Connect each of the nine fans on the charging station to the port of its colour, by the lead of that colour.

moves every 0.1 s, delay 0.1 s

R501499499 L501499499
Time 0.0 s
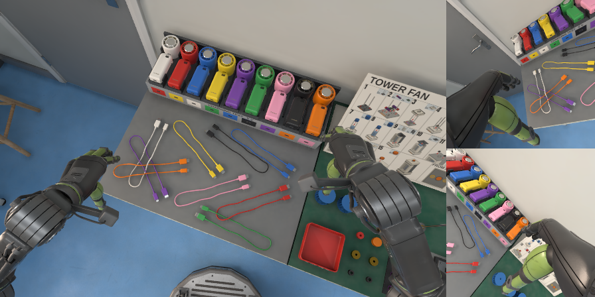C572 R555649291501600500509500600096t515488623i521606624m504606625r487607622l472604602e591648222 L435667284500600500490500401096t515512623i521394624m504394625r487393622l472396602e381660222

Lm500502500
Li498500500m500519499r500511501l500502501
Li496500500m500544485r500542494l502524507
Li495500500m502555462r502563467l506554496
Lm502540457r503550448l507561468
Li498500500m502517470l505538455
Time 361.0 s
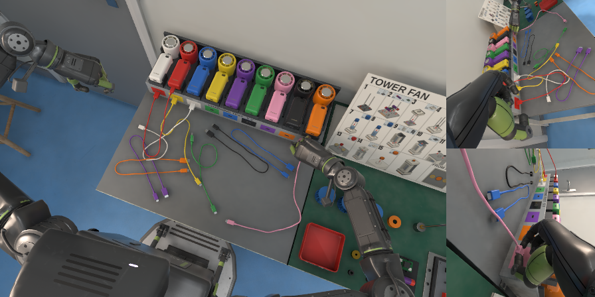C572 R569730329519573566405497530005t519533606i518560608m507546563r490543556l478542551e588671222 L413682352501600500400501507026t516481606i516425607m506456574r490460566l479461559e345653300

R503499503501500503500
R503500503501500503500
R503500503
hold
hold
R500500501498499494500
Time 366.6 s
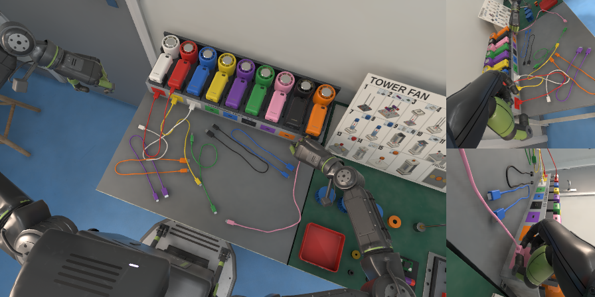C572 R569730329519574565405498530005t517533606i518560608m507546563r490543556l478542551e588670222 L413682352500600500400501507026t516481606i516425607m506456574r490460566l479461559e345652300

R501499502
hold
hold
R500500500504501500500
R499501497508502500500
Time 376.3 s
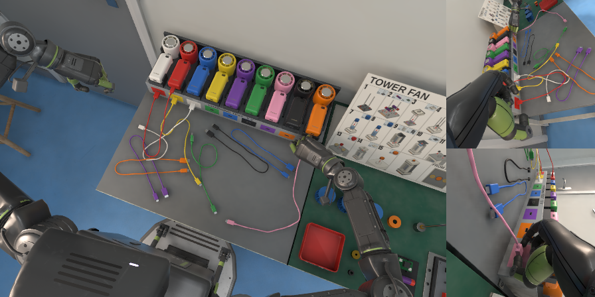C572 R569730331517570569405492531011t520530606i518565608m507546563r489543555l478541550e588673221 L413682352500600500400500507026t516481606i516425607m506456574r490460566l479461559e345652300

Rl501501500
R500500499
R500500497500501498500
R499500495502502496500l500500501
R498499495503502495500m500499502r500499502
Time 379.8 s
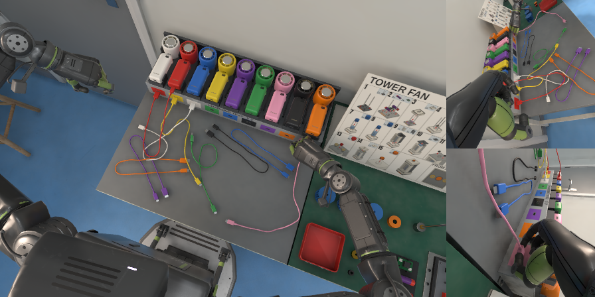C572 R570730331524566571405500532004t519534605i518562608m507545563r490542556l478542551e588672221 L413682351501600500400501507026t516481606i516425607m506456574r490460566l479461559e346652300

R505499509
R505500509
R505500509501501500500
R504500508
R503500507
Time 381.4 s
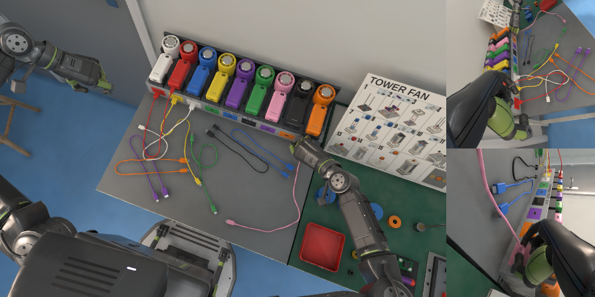C572 R570730331526567570406501534004t520535605i519562607m507545563r490542556l478542551e588671221 L412682351501600500400501507026t516481606i516425607m506456574r490460566l479461559e345652300

R505499507502501501500
hold
hold
hold
R503499503500503500500
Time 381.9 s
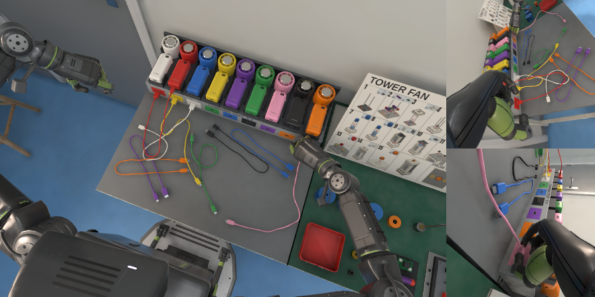C572 R570730331525566570406500534004t520535605i519562607m507545563r490542556l478542551e588672221 L413682351501600500400501507026t516481606i516425607m506456574r490460566l479461559e345652300

R501499500
R500499498501502503500
R499499497502501505500
R499499497501501501500e500498500
R499499497499500496500
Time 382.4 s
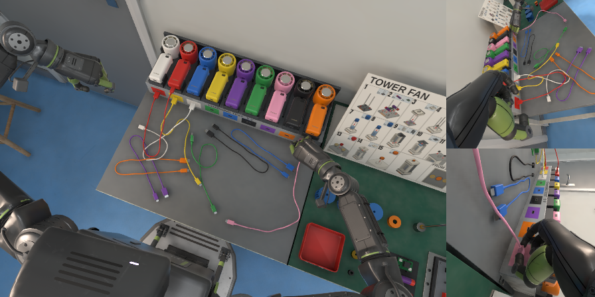C572 R570730330525566570407497536003t518535606i518563608m507545563r490542556l478542551e588671219 L413682352500600500400500507026t516481606i516425607m506456574r490460566l479461559e345652300

hold
R499499498
hold
hold
R501499501
R502499504
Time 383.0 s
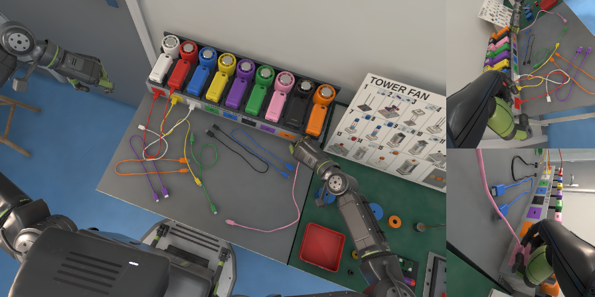C572 R570730330527566570407500536003t518535606i518563608m507545563r490542556l478542551e588670220 L413682352500600500400500507026t516481606i516425607m506456574r490460566l479461559e345652300

R502499504
R503499504t502521486i505475484
R502499502t501508496i502490496
R501499499t500499500i500501500
Rt499497501i499504500
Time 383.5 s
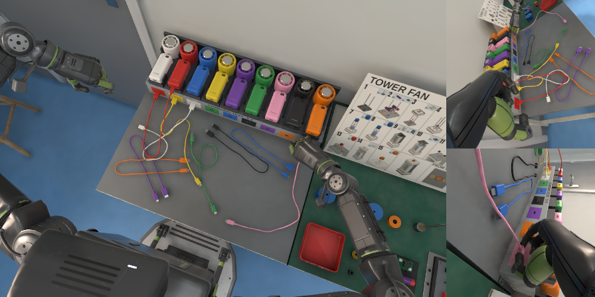C572 R570730330527566570407500536004t519535606i519562608m507545563r490542556l478542551e588670220 L413682352501600500400501507026t516481606i516425607m506456574r490460566l479461559e345652300

Rt500495501i499506500
Rt499491500i499507499m500499505r500500503l501498502
R498498497t499493500i499503500m500498507r500499504l500499503
R496492491t499496500m500499508r500498507l501498506
R493486484i500498500m500500506r500500504
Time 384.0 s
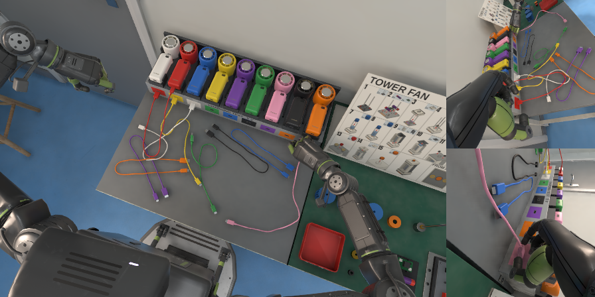C572 R569730330527566570407500536015t518526606i517570608m507543568r490542559l478540554e588669218 L413682352500600500400500507026t516481606i516425607m506456574r490460566l479461559e345652300

R488481479499500500500m500501504r500500504l500500503
R482478480498499501500t499501500r500499504l500500503
R467479489494497502500t499500500m500500502r500500502l500500502e500482501 Le500500499
R452482500491495503500r500500502e499479520
R444484508489493504500r500500501e497479534
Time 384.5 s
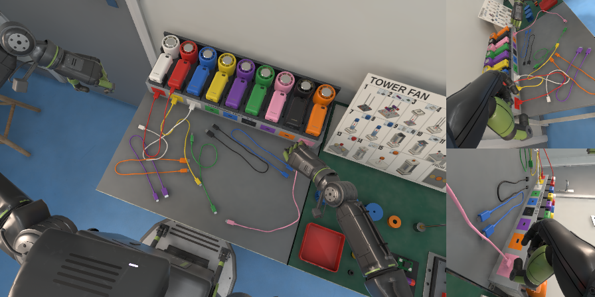C572 R557720322524571566406501533015t517526607i517568608m507543574r490541565l478539559e589661216 L413682352500600500400500507026t516481606i516425607m506456574r490460566l479461559e345652300

R442488510488493505500e493479543
R441491511487493504500
R441494511487493503500
R440497511488493504500
R440501510488493504500e476490552
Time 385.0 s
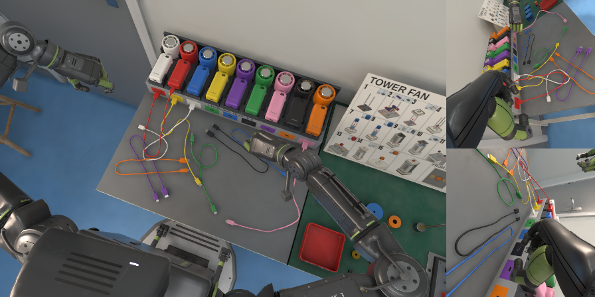C572 R525716327511586550402501520015t517526607i517568608m507543575r490540566l478539559e582651243 L413682352500600500400500507026t516481606i516425607m506456574r490460566l479461559e345652300

R441504510487493503500e471492552
R442506511488493502500e467500551
R442510510488493502500e464508549
R444512510488493502500e462513545
R449514509490494501500e461514539
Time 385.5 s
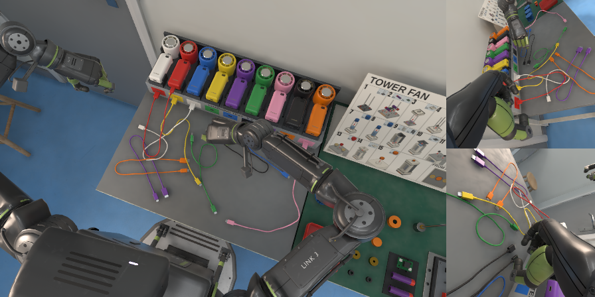C572 R491720332502596528400500507015t517526607i517568608m507543575r490540566l478539559e563652270 L413682352501600500400501507026t516481606i516425607m506456574r490460566l479461559e345652299

R456515507493496501500e464513531
R469512505497498501500
R481510502499499501500
R492505500
R499501500
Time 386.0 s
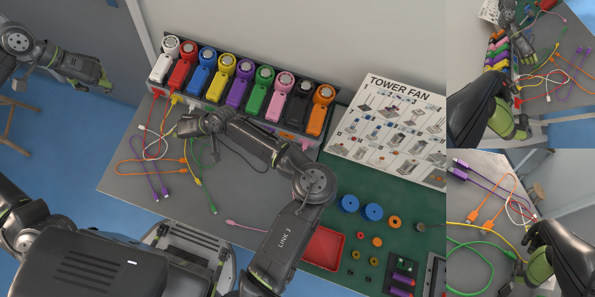C572 R473728335500598518400499501015t517526607i517568608m507543575r490540566l478539559e550657280 L413682352501600500400501507026t516481606i516425607m506456574r490460566l479461559e345652299

hold
hold
R500499498
hold
R501503500501500499500t500501499i500499499
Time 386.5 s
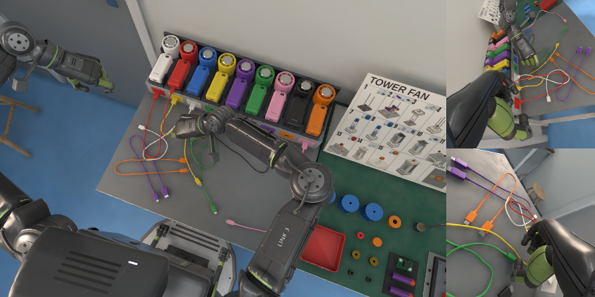C572 R472728335499598519400499501015t517526607i517568608m507543575r490540566l478539559e550657280 L413682352501600500400501507026t516481606i516425607m506456574r490460566l479461559e345652299

R502510502503499498500t501504498i501496498m500500498r500500498l501500499
R502515502504499498500t500501500i500499500m500500499r500500499l501500500
R502515502504499498500t501504499i501496499m500500498r500500498l500500499
R501514501t500502501i500498501m500500501r500500501l500500501
R501512499t500502500i500498500m499500500r500500501
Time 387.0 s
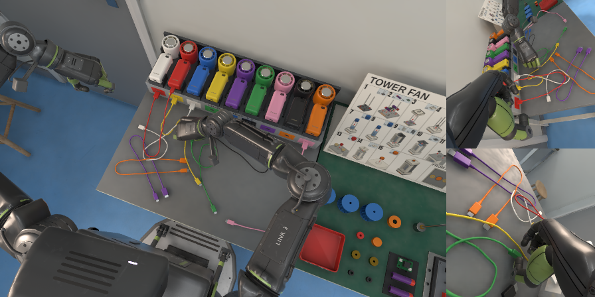C572 R473735337502597524400502500010t517529605i518564607m507543573r490540565l479539559e549661281 L413682352501600500400501507026t516481606i516425607m506456574r490460566l479461559e345652299

R501508499t500500501i500500501m500500501
Rt500502499i500497499r500500499l501500500
Rt500500501i500500501r500499500
Rt500504501i500496501r500500501
Rt500504501i500496501r500500501
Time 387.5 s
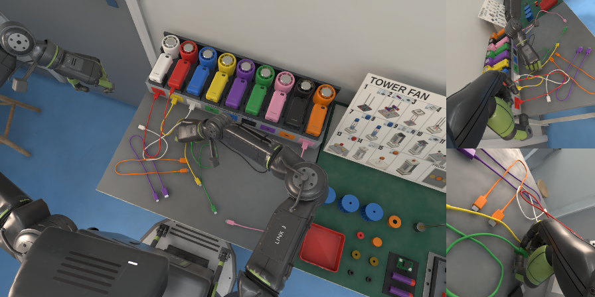C572 R473738337502597524400502500006t517531607i518562608m507543574r490540566l479539559e549662282 L413682352501600500400501507026t516481606i516425607m506456574r490460566l479461559e345652299

Rt500504500i500495500
R501500499i501494500
Rt500502500i501494500
Rt500502500i500499500
Rt500500499i500496498r500500499
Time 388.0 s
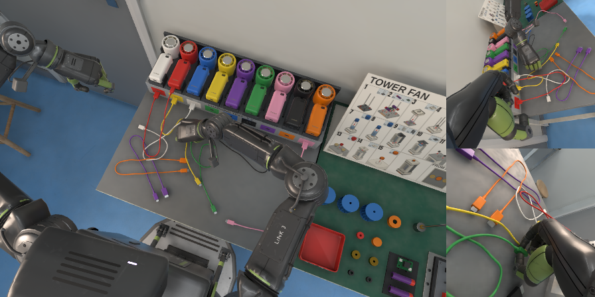C572 R473737337502597524400502500000t517536607i518558609m507543574r490540566l479539559e549662282 L413682352501600500400501507026t516481606i516425607m506456574r490460566l479461559e345652300

Rt501504497i502493496m500500498r500500497l500500498
Rt501507495i502489494m500500497
Rt501508496m500500497r500500497l500500497
R501498499i502490495m500500497r500500497e499496500
R501491499m500500497r500500497l501500498e499492500
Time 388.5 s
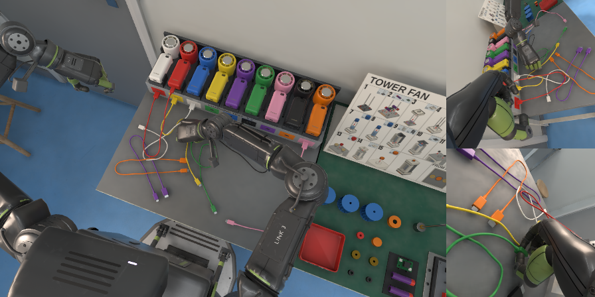C572 R473738337502597524400502500000t518536606i519556608m507543570r490540562l479540556e549661282 L413682352501600500400501507026t516481606i516425607m506456574r490460566l479461559e345652300

R500483499t501508496m500500497r500500497l501501498e500488499
R500478499m500500497r500500497l500501498
R500480498
R500488498m500500497r500501497l500500498
hold
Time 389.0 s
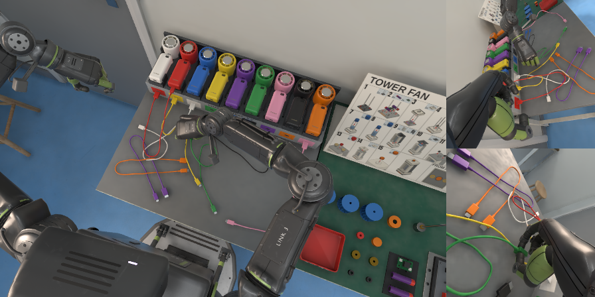C572 R473729337502597524400502500000t518536606i521556608m507543566r490540559l479540553e549656281 L413682352501600500400501507026t516481606i516425607m506456574r490460566l479461559e345652299

Rm500501497l500501498
hold
Rr500501499l500501499
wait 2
R502487496500499500500t501510494i500489493m500501500r499502499
R505474492500497500500t501512493i500487492
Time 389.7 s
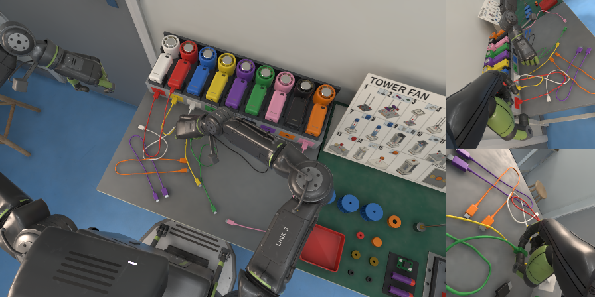C572 R473727336502597524400502499000t518536606i521555608m507545563r490542556l478542551e550655280 L413683352501600500400501507026t516481606i516425607m506456574r490460566l479461559e345652299

R507462488499496501500i500487492
R508455484498495501500e511479488
R509450483499495501500e511478487
R508449483499495501500e510478486
R508450482499495501500e509480486
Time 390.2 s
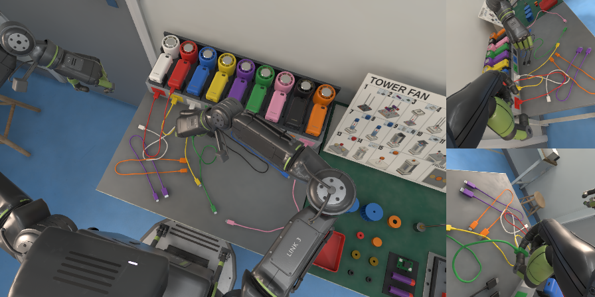C572 R478703329499597522400501490000t517536606i518556609m507545563r490543556l478542551e557644273 L413682352501600500400501507026t516481606i516425607m506456574r490460566l479461559e345652299

R507451481500494501500e508481486
R507451479500495500500
R507451478500495500500
R507451478501495501500e506482484
R506452478502496501500e504481484
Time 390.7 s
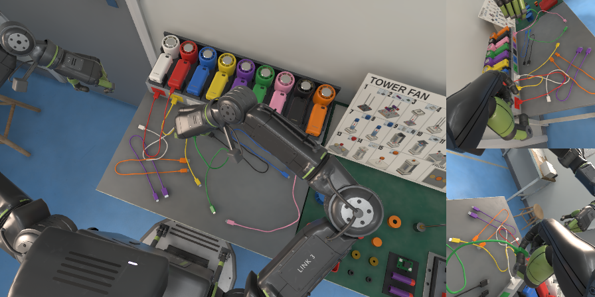C572 R481676318495597523402500481000t517536606i518556609m507545563r490543556l478542551e562634264 L413682352501600500400501507026t516481606i516425607m506456574r490460566l479461559e345652299

R506452476501496500500e503482484
R506452476501496500500e501483486
R505452478502496500500e500484487
R505452478502495500500e499489492
R504452478501495501500e498492496
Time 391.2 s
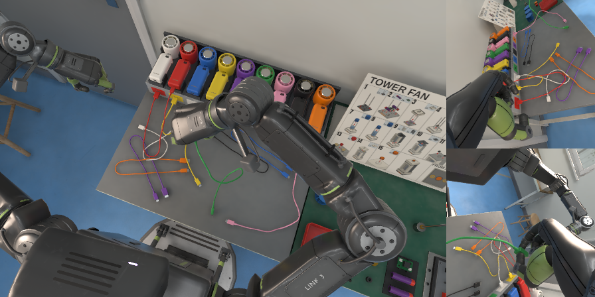C572 R484650306493596526404501473000t517536606i518556609m507545563r490543556l478542551e563625256 L413682352501600500400501507026t516481606i516425607m506456574r490460566l479461559e345652300

R503451479501495501500e495493499
R502451481502495501500e491491502
R500451482503494501500e487490505
R496451483503494501500i503486490e483488507
R492454486503494501500e479483506
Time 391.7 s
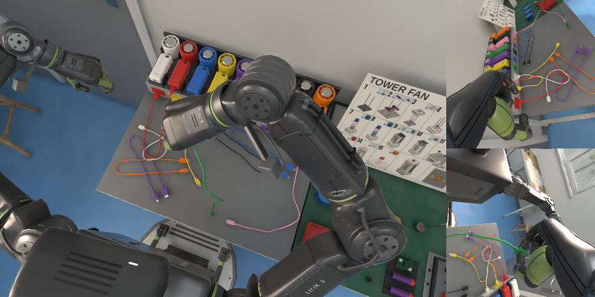C572 R484623297488595530407500463000t517536606i519556609m507545563r490543556l478542551e557620257 L413682352500600500400501507026t516481606i516425607m506456574r490460566l479461559e345652300

R486461493503494501500e474480506
R479469498503494501500e470481507
R474476502502495501500
R473482505502496501500
R477487505502496500500
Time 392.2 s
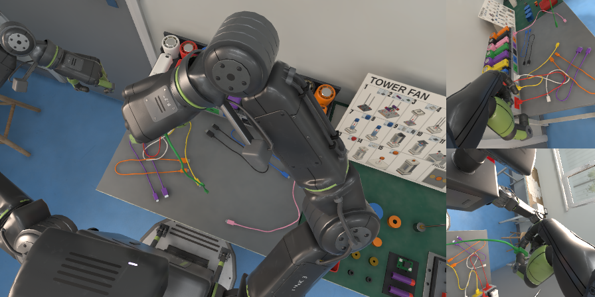C572 R471607297483593532412500453000t517536606i519556609m507545563r490543556l478542551e542611261 L413683352501600500400501507026t516481606i516425607m506456574r490460566l479461559e345652300

R482489503501497500500
R490493501
hold
hold
hold
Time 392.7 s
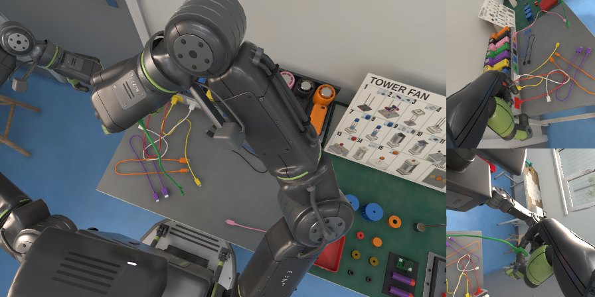C572 R466604298482593532413500451000t517536606i519556609m507545563r490543556l478542551e535609263 L413682352501600500400501507026t516481606i516425607m506456574r490460566l479461559e346652300

hold
hold
hold
hold
hold
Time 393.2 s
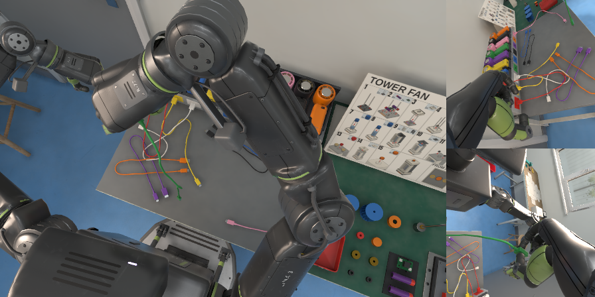C572 R466604298482593532413500451000t517536606i519556609m507545563r490543556l478542551e535609263 L413682352501600500400501507026t516481606i516425607m506456574r490460566l479461559e346652300

hold
hold
hold
hold
hold
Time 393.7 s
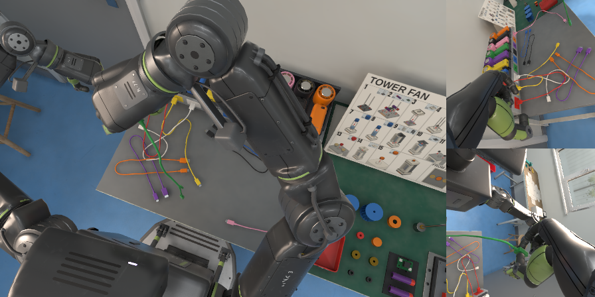C572 R466604298482593532413500451000t517536606i519556609m507545563r490543556l478542551e535609263 L413682352501600500400501507026t516481606i516425607m506456574r490460566l479461559e346652300

hold
hold
hold
hold
hold
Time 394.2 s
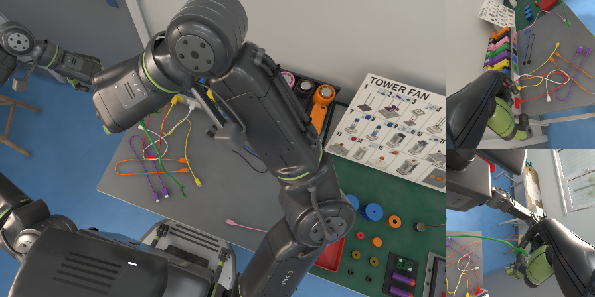C572 R466604298482593532413500451000t517536606i519556608m507545563r490543556l478542551e535609263 L413682352501600500400501507026t516481606i516425607m506456574r490460566l479461559e346652300

hold
hold
hold
hold
hold
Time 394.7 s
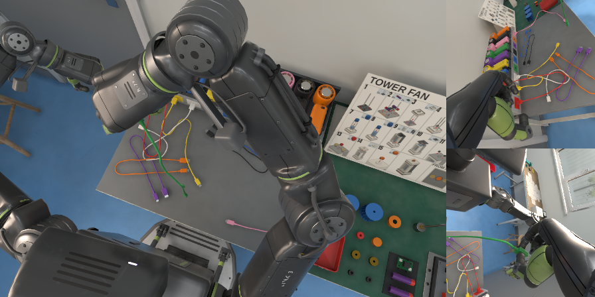C572 R466604298482593532413500451000t517536606i519556608m507545563r490543556l478542551e535609263 L413682352501600500400501507026t516481606i516425607m506456574r490460566l479461559e346652300

hold
hold
hold
hold
hold
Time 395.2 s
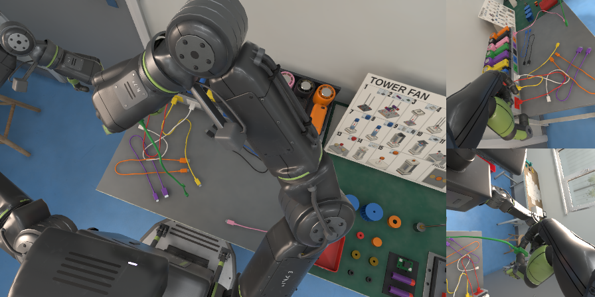C572 R466604298482593532413500451000t517536606i519556608m507545563r490543556l478542551e535609263 L413682352501600500400501507026t516481606i516425607m506456574r490460566l479461559e346652300

hold
hold
Rt501512494
hold
hold
hold
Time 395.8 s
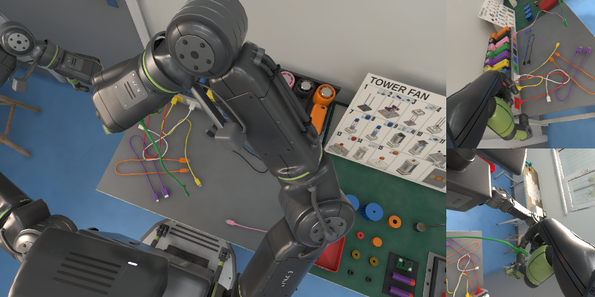C572 R466604298482593532413500451000t517536606i519556608m507545563r490543556l478542551e535609263 L413682352501600500400501507026t516481606i516425607m506456574r490460566l479461559e346652300

hold
hold
R500507497500506500500
R499516496498514500500
R500522495497519500500
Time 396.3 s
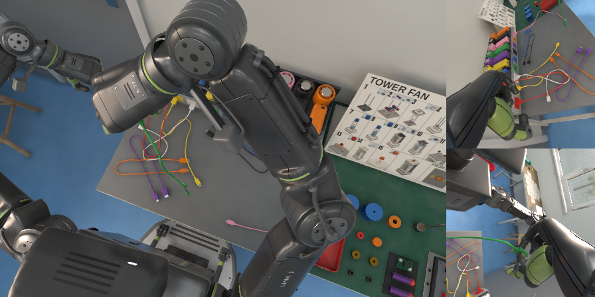C572 R466607298485593533410500457000t517536606i519555608m507545563r490543556l478542551e539610262 L413683352501600500400501507026t516481606i516425607m506456574r490460566l479461559e346652300

R500524495498521500500e522506492
R500525495498521500500e519504491
R500525496497520500500e516501488
R508528497497515500500e519504489
R517530497498509500500e523511492
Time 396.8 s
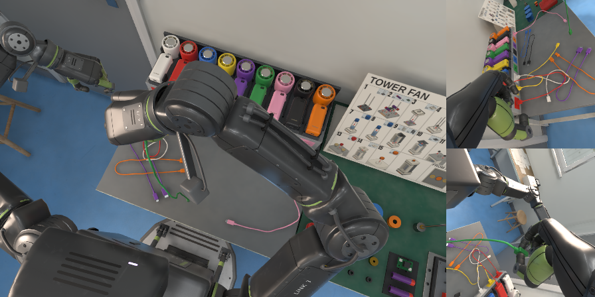C572 R466621296498595532400500494000t516536606i519555608m507545563r490543556l478542551e551612256 L413682352501600500400501507026t516481606i516425607m506456574r490460566l479461559e345652300

R525531498498503500500e526519494
R530531497497498500500e527523495
R531532497497496500500e527526495
R530532496498495500500e525527494
R530533495499493499500e524528493
